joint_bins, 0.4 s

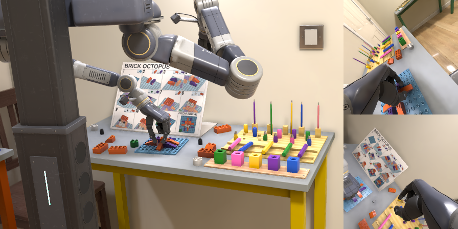R joints 83 70 -55 121 76 -94 16, 398 -320 312, 0 0 -100, 99 17 0, 9, tips 15 30 124, 15 64 126, 6 43 74, -10 40 66, -22 40 59. L joints 7 69 -106 82 82 -36 -19, 366 -138 42, 0 0 -100, 4 100 0, 6, tips 15 -31 124, 15 -61 125, 6 -43 74, -10 -41 65, -21 -39 59. Torso joints 601. Base. Camera -1179 -675 600, 92 29 -27, 28 -96 -7

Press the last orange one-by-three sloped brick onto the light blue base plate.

128 128 128 128 128 128 128 22 128 128 128 128 128 128 128 128 128 128 128 128 128 128 128 128 128 128 128 128 128 128 0 128 126 129 128 130 128 128 128 128 128 128 128 128 128 128 128 128 128 128
